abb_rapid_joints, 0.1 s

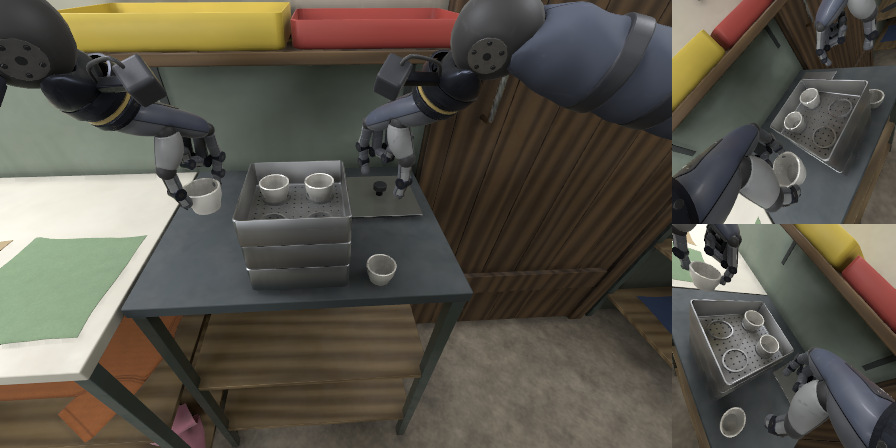R joints 114 39 -88 104 91 -71 36, 525 -69 187, 0 1 -100, 83 56 1, 41, tips 15 9 124, 15 85 125, 6 43 74, -10 40 66, -22 39 59. L joints 102 56 -69 114 88 -85 35, 490 189 191, 0 0 -100, -91 42 0, 28, tips 15 -16 124, 15 -74 126, 6 -45 64, -10 -43 57, -22 -42 52. Torso joints 500. Base. Head 0 40. Camera 135 0 422, 77 0 -64, 0 -100 0
T_ROB_R: MoveAbsJ [113.7,38.6,-87.6,104.1,91.4,-70.8,36.0], vmax, fine, tool0;
T_ROB_R: g_MoveTo 40.7;
T_ROB_R: Set_thumb [15.1,8.6,124.3];
T_ROB_R: Set_index [15.2,85.2,124.9];
T_ROB_R: Set_middle [6.2,43.4,73.8];
T_ROB_R: Set_ring [-9.9,40.1,65.8];
T_ROB_R: Set_little [-21.7,39.4,59.2];
T_ROB_L: MoveAbsJ [102.0,56.1,-68.8,114.3,88.2,-85.1,35.2], vmax, fine, tool0;
T_ROB_L: g_MoveTo 28.3;
T_ROB_L: Set_thumb [15.0,-16.4,124.3];
T_ROB_L: Set_index [15.0,-74.4,125.6];
T_ROB_L: Set_middle [6.2,-45.0,64.1];
T_ROB_L: Set_ring [-10.0,-42.6,56.6];
T_ROB_L: Set_little [-21.9,-41.5,52.0];
Set_torso [500.4];
Set_base [0.0,0.0,0.0];
Set_head [0.0,39.9];

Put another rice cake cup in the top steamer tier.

T_ROB_R: MoveAbsJ [114.1,41.9,-89.0,111.2,87.6,-71.9,44.5], vmax, fine, tool0;
T_ROB_R: g_MoveTo 41.1;
T_ROB_R: Set_thumb [15.1,8.2,124.3];
T_ROB_R: Set_index [15.3,84.6,124.9];
T_ROB_R: Set_middle [6.2,43.5,73.9];
T_ROB_R: Set_little [-21.4,39.2,58.9];
T_ROB_L: MoveAbsJ [102.6,52.6,-67.4,110.7,91.3,-84.7,29.0], vmax, fine, tool0;
T_ROB_L: g_MoveTo 13.1;
T_ROB_L: Set_thumb [15.0,-24.6,123.3];
T_ROB_L: Set_index [15.8,-66.2,124.5];
T_ROB_L: Set_middle [6.2,-44.9,64.2];
T_ROB_L: Set_ring [-10.4,-43.0,55.9];
T_ROB_L: Set_little [-21.5,-41.5,52.2];
Set_base [0.1,0.0,0.0];
Set_head [0.1,39.9];
